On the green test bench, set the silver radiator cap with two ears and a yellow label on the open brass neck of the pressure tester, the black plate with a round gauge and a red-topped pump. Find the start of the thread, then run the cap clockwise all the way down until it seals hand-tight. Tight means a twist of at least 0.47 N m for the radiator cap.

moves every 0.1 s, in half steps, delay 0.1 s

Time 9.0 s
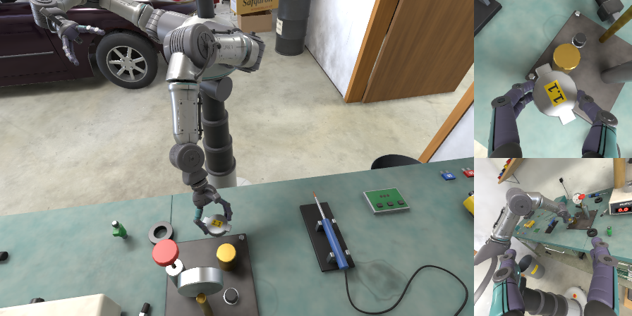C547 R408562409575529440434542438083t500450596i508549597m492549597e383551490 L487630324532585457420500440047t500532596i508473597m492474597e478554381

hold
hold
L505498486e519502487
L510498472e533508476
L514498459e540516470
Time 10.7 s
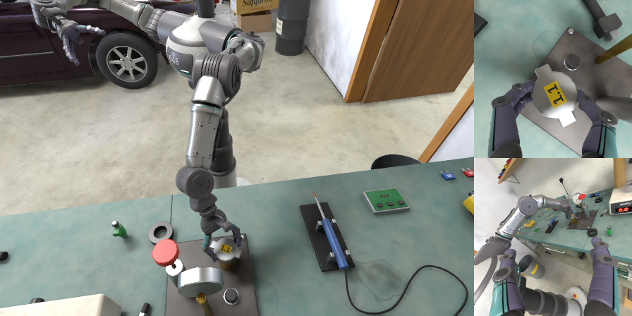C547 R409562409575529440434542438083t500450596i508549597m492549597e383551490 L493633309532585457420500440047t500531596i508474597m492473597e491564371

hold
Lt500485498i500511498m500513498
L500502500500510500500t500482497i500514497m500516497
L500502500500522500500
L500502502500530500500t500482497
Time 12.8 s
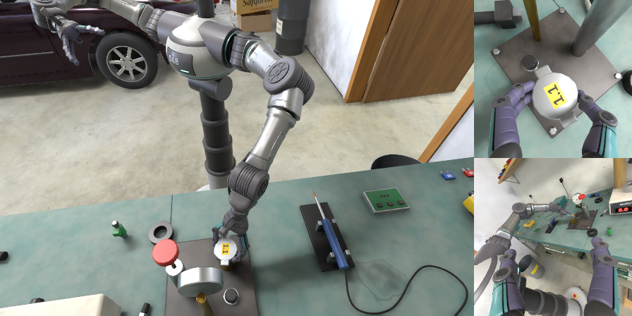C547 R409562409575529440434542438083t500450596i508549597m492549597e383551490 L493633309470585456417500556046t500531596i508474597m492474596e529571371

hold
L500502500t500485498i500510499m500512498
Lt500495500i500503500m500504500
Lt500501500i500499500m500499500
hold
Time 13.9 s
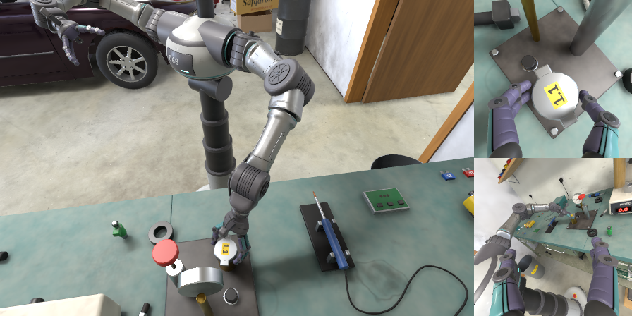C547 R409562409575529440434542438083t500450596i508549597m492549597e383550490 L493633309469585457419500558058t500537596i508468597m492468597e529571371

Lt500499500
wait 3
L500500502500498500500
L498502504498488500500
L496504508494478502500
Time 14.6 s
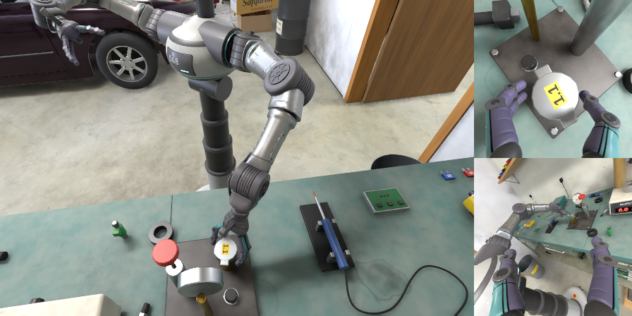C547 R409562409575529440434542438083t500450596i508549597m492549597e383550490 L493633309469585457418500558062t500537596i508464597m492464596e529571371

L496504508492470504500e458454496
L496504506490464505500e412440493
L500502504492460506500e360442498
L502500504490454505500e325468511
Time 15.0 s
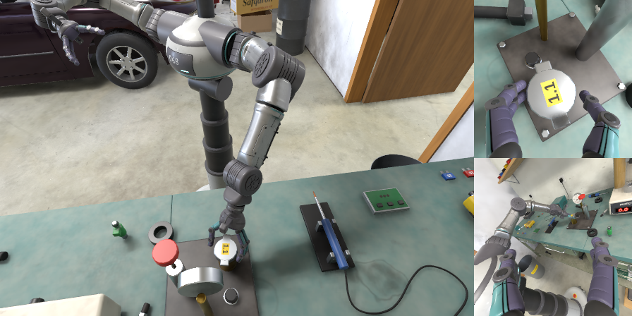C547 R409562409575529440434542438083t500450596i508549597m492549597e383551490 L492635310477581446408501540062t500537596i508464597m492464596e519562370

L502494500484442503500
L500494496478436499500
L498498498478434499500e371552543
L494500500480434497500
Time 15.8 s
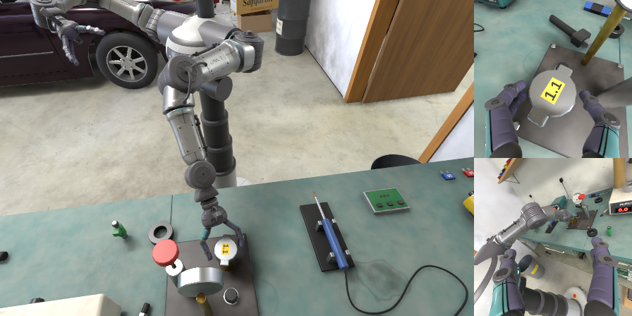C547 R408562409575529440434542438083t500450596i508549597m492549597e383551490 L492634310533564431410501457062t500537596i508464597m492464596e468573383

Lt500494500i500505500m500506500
Li500505500m500506500
Li500505500m500506500
Li500505500m500506500
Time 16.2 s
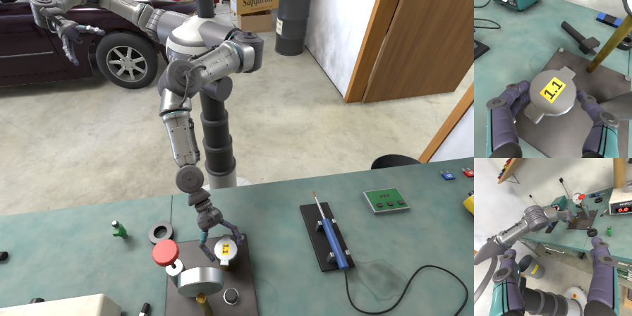C547 R409562409575529440434542438083t500450596i508549597m492549597e383551490 L492634310542562433415500447052t500532596i508468597m492469596e468575383

Lt500499500i500505500m500501500
Lt500497500i500501500
Lt500496500
Lt500496500i500505500m500505500
Lt500483498i500516498m500516499
Lt500471491i500526494m500526495
Lt500468488i500528492m500528493
L500498500500506500500t500466486i500529491m500529491
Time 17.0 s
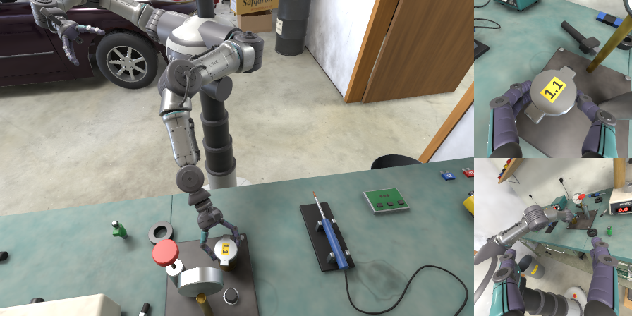C547 R409562409575529440434542438083t500450596i508549597m492549597e383551490 L492634310542562433415500447046t500529596i508472597m492471597e468575383

L502498500500516498500
L502498500500526498500t500467487
L504500500500534500500i500530491
L504500500500536500500
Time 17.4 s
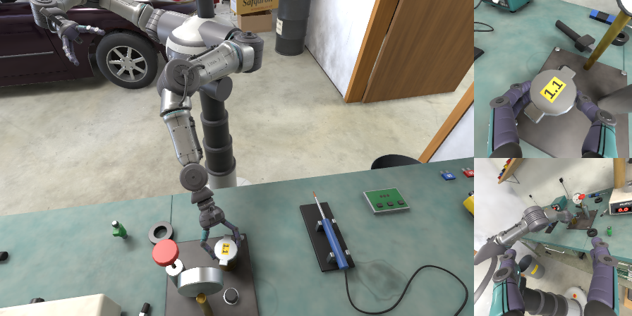C547 R408562409575529440434542438083t500450596i508549597m492549597e383551490 L492634310535562429410500456045t500528596i508472597m492472597e467575384

L504500500500536500500
L504498500500538500500
L504498500500544500500
L504500500500548500500
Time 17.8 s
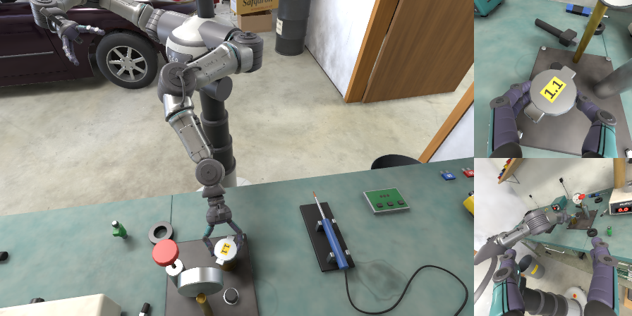C547 R408562409575529440434542438083t500450596i508549597m492549597e383551490 L492634310514562423402500481045t500528596i508472597m492472596e465578385

L504500500500550500500
L504500500500550500500
L504500498500550500500
L504500498500550500500
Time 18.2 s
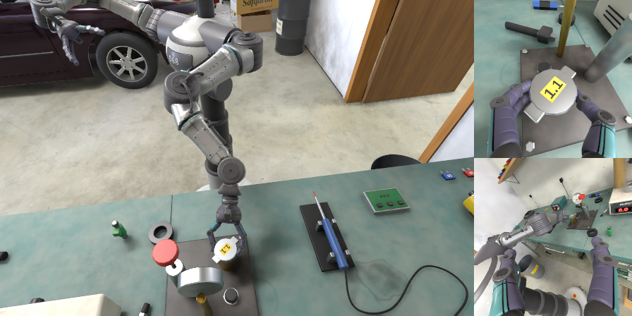C547 R409562409575529440434542438083t500450596i508549597m492549597e383551490 L493634310486562423401500517045t500528596i508472597m492472596e468583382

L504498498500550500500
L502498498500546500500
L502500500500538500500
L502500500500532500500
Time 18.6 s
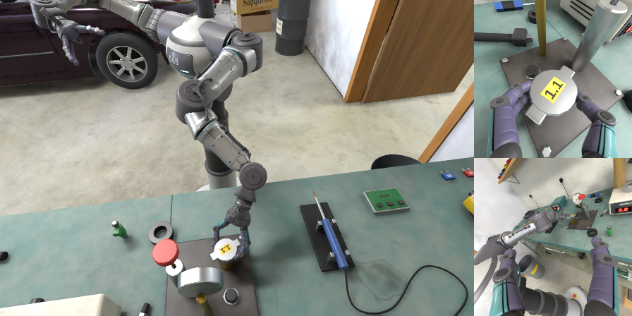C547 R409562409575529440434542438083t500450596i508549597m492549597e383551490 L493634310461562432413500550045t500528596i508472597m492472596e476585377

L502498500498530500500
L500498498498530500500
L500498498500530500500
L500498498500530498500m500527493
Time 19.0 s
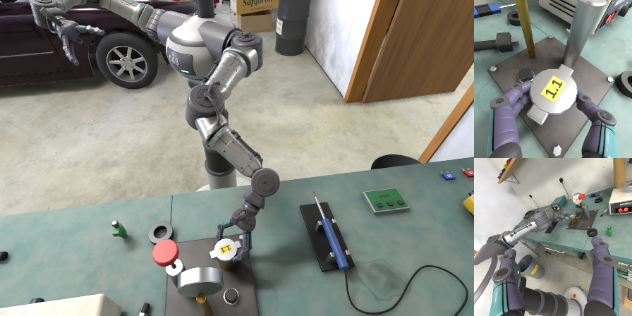C547 R409562409575529440434542438083t500450596i508549597m492549597e383551490 L493635310447561441425500567045t500529596i508472596m492473596e482586373

L500498498500530498500
L500498500500526500500
hold
hold
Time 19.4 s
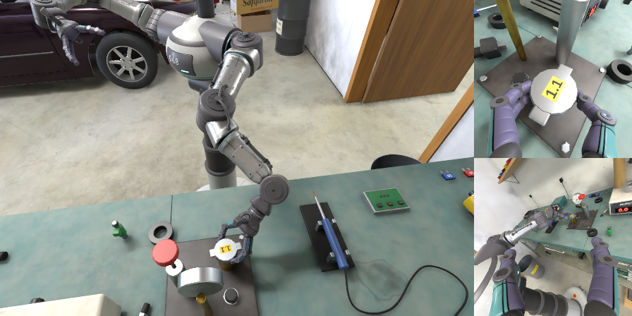C547 R409562409575529440434542438083t500450596i508549597m492549597e383551490 L494635310438562452438499579045t500529596i508472596m492473596e488588371

L498498500
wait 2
Lt500481496i500516498m500514498
Lt500501500i500500501m500500501
Lm500499500
Li500501500
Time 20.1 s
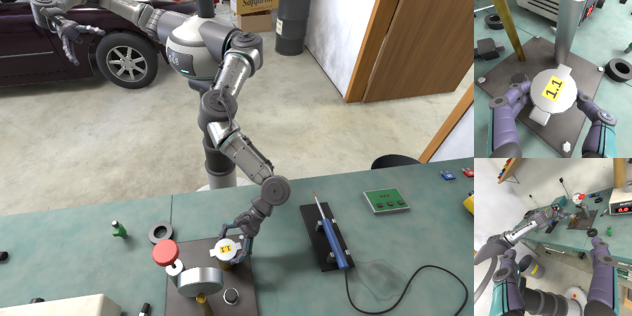C547 R409562409575529440434542438083t500450596i508549597m492549597e383551490 L494634309437562453439499580047t500530596i508471597m492472596e489588371

Lt500501500i500500499
Lm500501500
Lt500505500i500496500m500496500
Lt500507500i500492500m500491500
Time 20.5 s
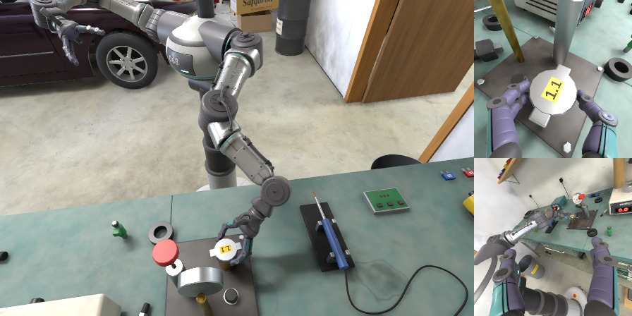C547 R409562409575529440434542438083t500450596i508549597m492549597e383551490 L493634309437562454441500581051t500532596i508469596m492470596e489588371

Lt500508500i500491500m500489500
Li500495500m500493500
hold
hold
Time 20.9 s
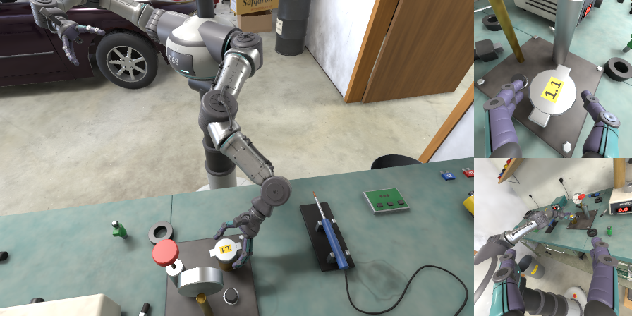C547 R408562409575529440434542438083t500450596i508549597m492549597e383551490 L493634310436562454441500581068t500539596i508461597m492460596e489588371

Lm500501500
hold
L502486502t500503500i500497500m500498500
L508462506t500506500i500494500m500494500
L517440513t500509500i500491500m500491500
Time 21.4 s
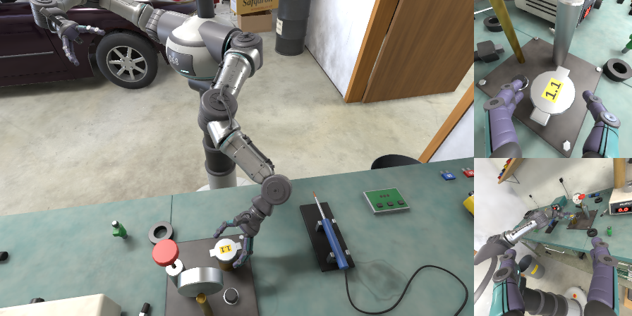C547 R409562409575529440434542438083t500450596i508549597m492549597e383551490 L494632310436562454441500581072t500542596i508459597m492459597e489587371

L529422522m500493500e490458499
L539416528
L540422530e506446498
L537436528e508448500
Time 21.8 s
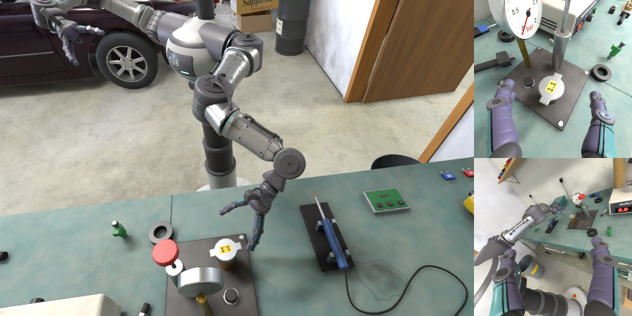C547 R408562409575529440434542438083t500450596i508549597m492549597e383551490 L500616315437562453441500581083t500550596i508451597m492451596e487579371

L531450524e510458501
L523468515e512466501
L512486507e506486500
L502496502e500500500
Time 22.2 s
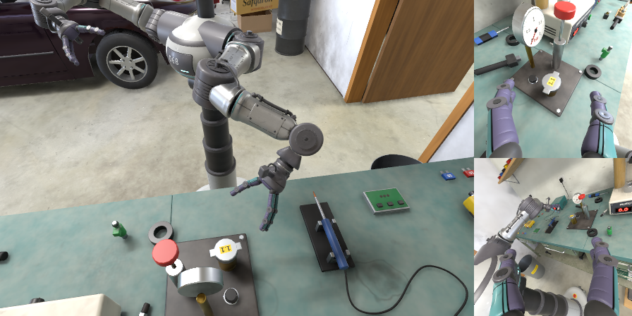C547 R409562409575529440434542438083t500450596i508549597m492549597e383550490 L506607319437562453441500581083t500550596i508451597m492451596e489569371

Le500500500
hold
hold
hold
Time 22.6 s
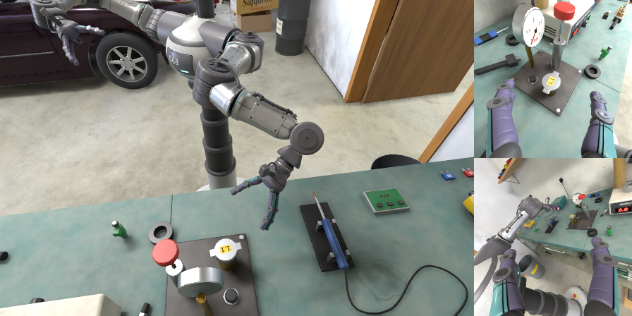C547 R408562409575529440434542438083t500450596i508549597m492549597e383551490 L506607319437562454441500581083t500550596i508451597m492451596e489569371

hold
hold
hold
hold
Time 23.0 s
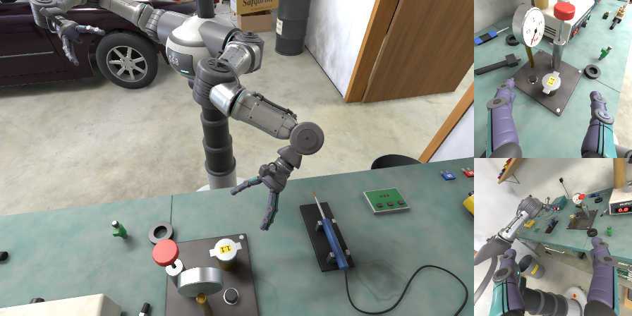C547 R408562409575529440434542438083t500450596i508549597m492549597e383551490 L506607319436562454441500581083t500550596i508451597m492451596e489569371

hold
hold
hold
hold
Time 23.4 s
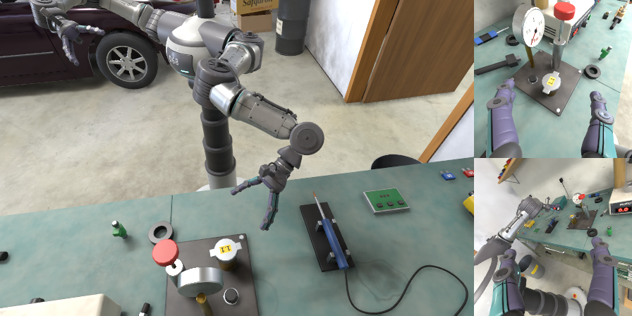C547 R409562409575529440434542438083t500450596i508549597m492549597e383551490 L506607319436562454441500581083t500550596i508451597m492451596e489569371

done
